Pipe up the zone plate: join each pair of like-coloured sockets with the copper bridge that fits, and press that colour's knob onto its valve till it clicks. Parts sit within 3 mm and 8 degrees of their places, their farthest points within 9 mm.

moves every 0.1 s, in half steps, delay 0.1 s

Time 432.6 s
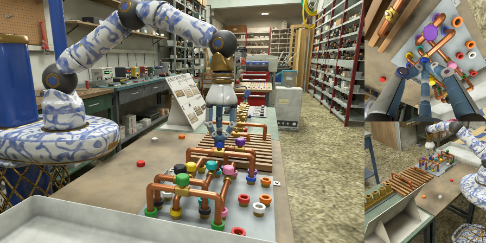C514 R524555425498600496496496400000t500494648i506504648m493504647e459466467

R497530498t500530477i463477464m535479465e511514505
Rt500530477i463477463m535479464
hold
hold
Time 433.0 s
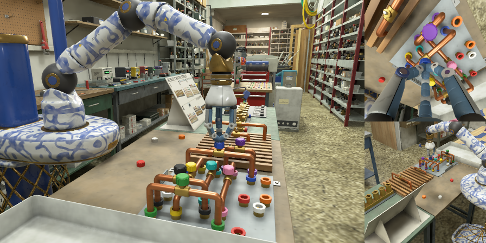C514 R524556424499600496496496400000t500496646i504505646m494504646e459466468

R501506506499502502500t500529478i465478465m534479466
R505484513497504501500t500517487i476484478m523486479
R512470525497508501500t500492498i502499495m499500495
R514466539497510501500t500474500i521510500m480511500
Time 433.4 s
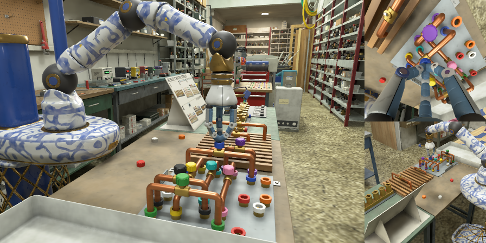C514 R525554426499600495494495400000t500495646i505504646m494504646e458465470

R523480558494516501500t500474502i523512502m478513502
R532498573493520500500t500481502i519511503
R536524578492522502500
R534550574492520502500
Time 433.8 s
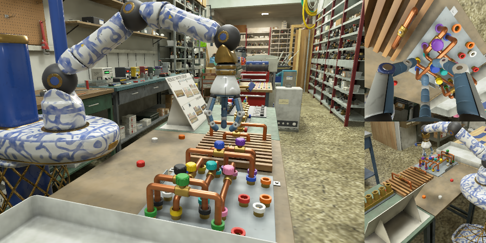C514 R529551437498600491484491402043t500469647i525514647m475514646e459466476

R528564558494516501500
R519564542496512499500
R510550524498508499500
R507532515
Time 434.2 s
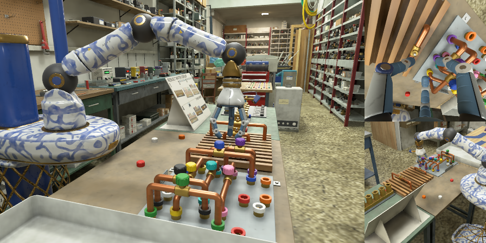C514 R535563449495599487471486405049t500467647i528516647m472516647e464475484

R503514507
R501504503500500500500
hold
hold
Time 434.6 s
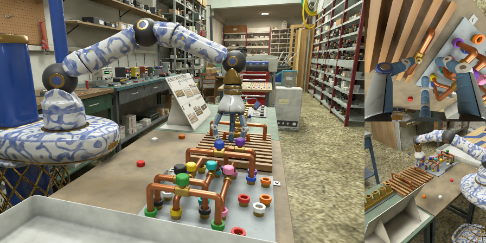C514 R536567452495599487470486406049t500467647i528516647m472516647e466478485

hold
hold
hold
hold
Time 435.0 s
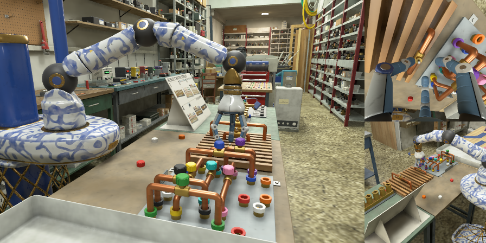C514 R536567452495599487470486406049t500467647i528516647m472516647e466478485

hold
hold
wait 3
R498502499
R498510499
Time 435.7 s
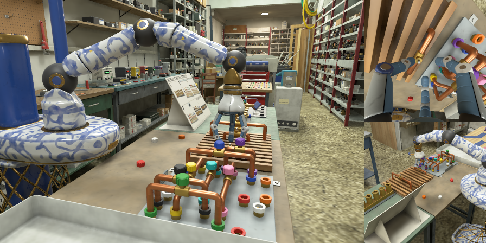C514 R536567451495599487470486406049t500467647i528516647m472516647e466478485

R498520499
R500532500
R500540500501500498500
R499534497
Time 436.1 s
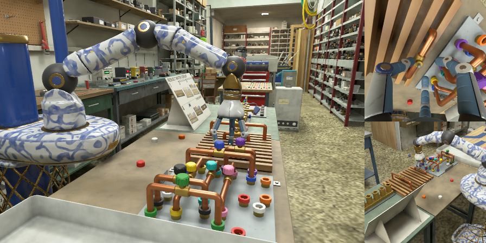C514 R536572451495599487470486406049t500467647i528516647m472516647e466479485

R498520496
R498510499
hold
Rt500501500
